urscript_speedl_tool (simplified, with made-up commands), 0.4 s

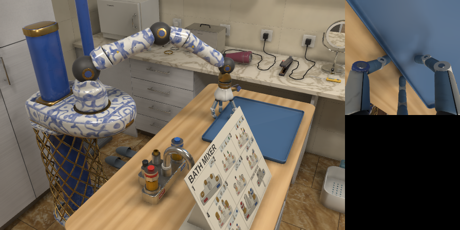R 227 790 1311, -2 100 0, 2 0 -100, 60, tips 0 -38 147, 33 19 147, -33 19 146. Base. Camera 810, -1 52 86, 100 2 0

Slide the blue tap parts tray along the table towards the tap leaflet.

speedl(in_tool([0.030, 0.016, -0.001, 0.02, 0.01, 0.00]), a=5)
rq_move(148)
set_thumb([0.000, -0.004, 0.000])
set_index([0.000, 0.000, 0.000])
set_middle([0.000, 0.000, 0.000])
set_base([0.000, 0.000, 0.000])
